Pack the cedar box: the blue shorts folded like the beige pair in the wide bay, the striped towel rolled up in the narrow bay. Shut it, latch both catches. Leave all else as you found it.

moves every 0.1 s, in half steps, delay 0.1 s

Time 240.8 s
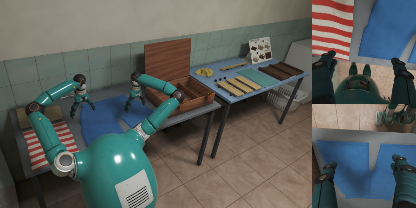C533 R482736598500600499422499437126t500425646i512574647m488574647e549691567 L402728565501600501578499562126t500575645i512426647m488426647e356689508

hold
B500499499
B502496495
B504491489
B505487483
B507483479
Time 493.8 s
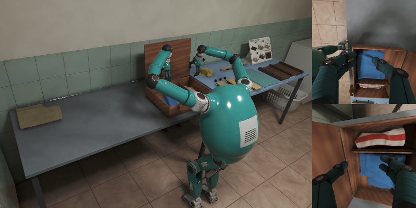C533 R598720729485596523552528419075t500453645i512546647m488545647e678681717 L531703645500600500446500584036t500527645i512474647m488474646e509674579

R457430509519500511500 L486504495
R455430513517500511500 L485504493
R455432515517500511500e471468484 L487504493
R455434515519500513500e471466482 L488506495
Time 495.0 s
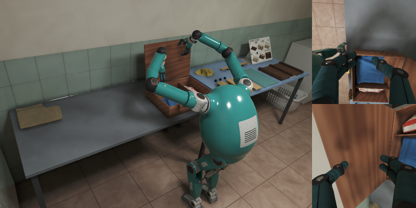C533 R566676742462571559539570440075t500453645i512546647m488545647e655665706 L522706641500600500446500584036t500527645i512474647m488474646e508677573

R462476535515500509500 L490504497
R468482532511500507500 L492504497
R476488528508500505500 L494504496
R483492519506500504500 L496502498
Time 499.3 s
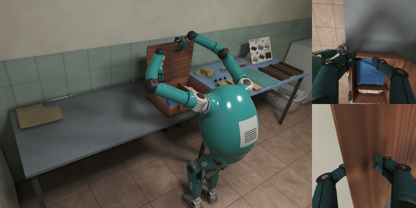C533 R559677749459565564535576445043t500470645i512530646m488530646e651667705 L519707640500600500446500584036t500527645i512474647m488474646e508677571

R513496479t500507499i500494499m500492499
R513498479498500500500i500494499m500493499
R513500479t500505500m500492499
R513502479t500504500i500495500m500493499
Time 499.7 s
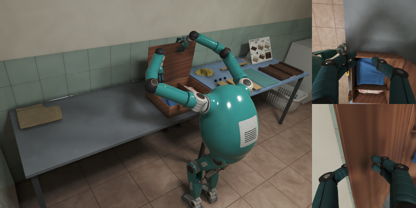C533 R562676745459566563535575444033t500475644i512525645m488525646e654666706 L519707640500600500446500584036t500527645i512474647m488474646e508677571

R513504479500500498500t500505499m500493499
R515504479t500504499i500496500
R515504479t500502500i500498500m500496500
R513506481t500500501i500499501m500498501
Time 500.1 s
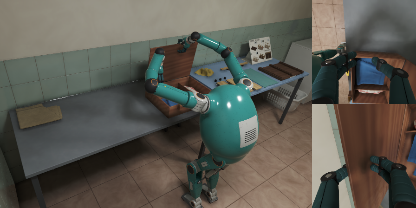C533 R565677740460567563536574444026t500479644i512521645m488522645e658666707 L519707640500600500446500584036t500527645i512474647m488474646e508677571

R509504485t500499501i500500501
R505502492t500499501
hold
hold
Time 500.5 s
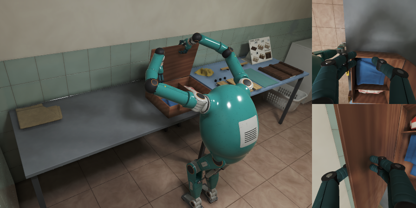C533 R567677737460567563536574444026t500477645i512521646m488520646e659666708 L519707640500600500446500584036t500527645i512474647m488474646e508677571

hold
B496500500
B484500500
Rt500499500 B468500500
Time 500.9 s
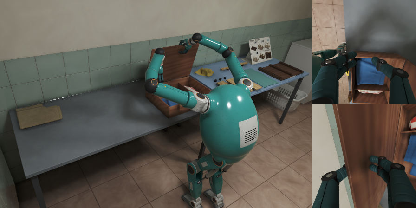C533 R567678736460567562536574443026t500477645i512521646m488520646e660666705 L520708639500600499446501584036t500527645i512474647m488474646e509677569

R505494490t500497500i500504500m500505500 B455500500
R505492488500500502500t500496500m500506500 B450500500
R502498496500500500500 B502500500
R498504506i500502500m500503500
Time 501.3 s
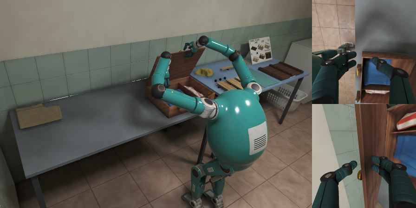C533 R579675717459566563535575444035t500474645i512526647m488527647e669666692 L532706620499600501446499584036t500527645i512474647m488474646e518677555

hold
Ri500499500
Rm500499500
Rm500498500
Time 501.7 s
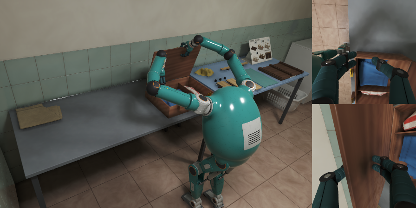C533 R572678729460567562536574443037t500473645i512527647m488528647e664666699 L524708632500600499446501584036t500527645i512474647m488474646e513677563

Ri500499500
hold
Ri500498500m500498500
Rm500498500
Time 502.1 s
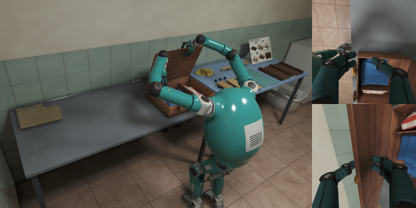C533 R572678728460567562536574443036t500473645i512526647m488526647e665666698 L525708631500600500446501584036t500527645i512474647m488474646e514677562

R504496494 B500500500
L500502500
Rm500498499
hold
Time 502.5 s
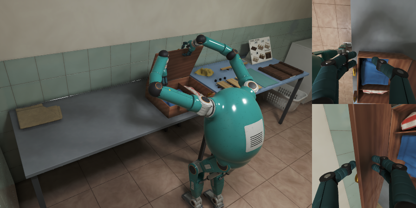C533 R573678728460567562536574443035t500473645i512526647m488526647e665666698 L525708631500600500446500584036t500527645i512474647m488474646e514677562

hold
hold
hold
B499500500
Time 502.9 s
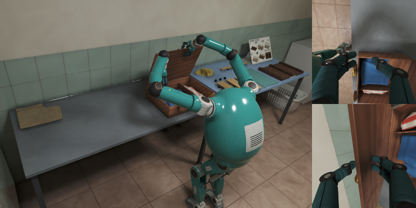C533 R573678728460567562536574443035t500473645i512525647m488525646e665666698 L525708630500600500446500584036t500527645i512474647m488474646e514677562

Rm500499500 B497500500
B495500500
B494500500
Ri500500499 B493500500
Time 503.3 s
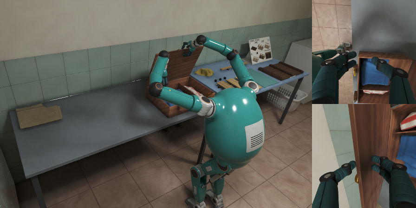C533 R574678726460567562536574443035t500473645i512525647m488525646e666666697 L526708629500600500446500584036t500527645i512474647m488474646e515677560

Rm500499500 B491500500
B491500500
B490500500
Rm500498500 B490500500
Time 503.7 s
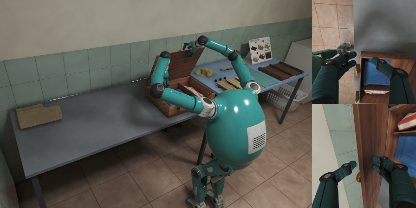C533 R576678723460567562536574444035t500473645i512526646m488526647e668666693 L529708625500600500446500584036t500527645i512474647m488474646e517677557

B490500500
Ri500499500 B490500500
Ri500499501 B490500500
B491500500
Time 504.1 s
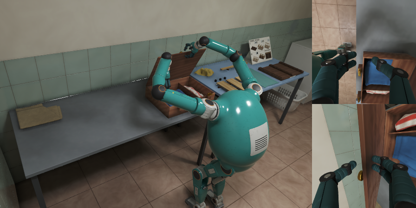C533 R578678719460567562536574444036t500473645i512526646m488526647e671666689 L531708622500600500446500584036t500527645i512474647m488474646e520677553

B492500500
B492500499
B493500499
B495500500
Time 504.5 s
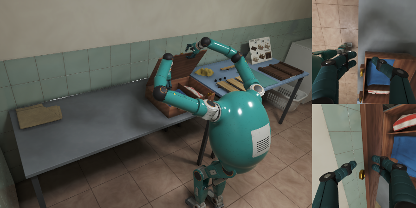C533 R580678716460567563536574443036t500473645i512526647m488526647e673666686 L533708619500600500446500584036t500527645i512474647m488474646e521677550

B496500501
Ri500498499m500497499
hold
hold
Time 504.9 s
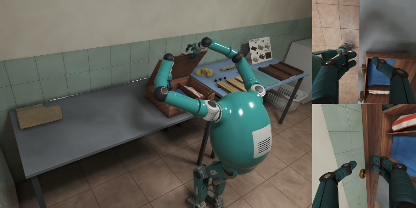C533 R581678715460567562536574444035t500473645i512525647m488525647e673666686 L533708618500600500446500584036t500527645i512474647m488474646e522677549

R502504496
R505506490
R509508485m500498500
R513512481
